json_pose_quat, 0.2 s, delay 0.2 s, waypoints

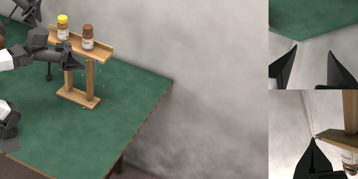R 366 -281 270, 97 -17 -19, 18 98 3, 0. L 265 261 133, 68 -36 -63, 39 91 -10, 75. Camera 89 -1571 1329, 27 70 -66, 95 -30 7
{"right": {"position": [0.366, -0.281, 0.270], "rotation": [0.637, 0.080, 0.766, -0.045], "gripper": 0.000}, "left": {"position": [0.265, 0.261, 0.133], "rotation": [0.408, 0.159, 0.890, -0.132], "gripper": 0.075}}

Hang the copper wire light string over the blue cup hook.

{"right": {"position": [0.370, -0.282, 0.271], "rotation": [0.637, 0.074, 0.767, -0.039]}}
